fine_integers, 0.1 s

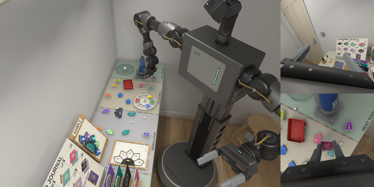R 54 -580 102, -2 -30 -95, -100 8 -1, 36. L 533 392 589, 96 -22 -15, -26 -86 -44, 110. Base. Camera 881 508 1199, -41 -60 -69, -82 57 0
5400,-58017,10190,19664,-21353,3123,3572,53332,39232,58871,-21402,7618,-19446,11000,0,0,0

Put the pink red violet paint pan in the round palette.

10534,-54209,10185,19411,-22271,3684,2720,53343,39259,58852,-21406,7621,-19454,11000,20,-1,1
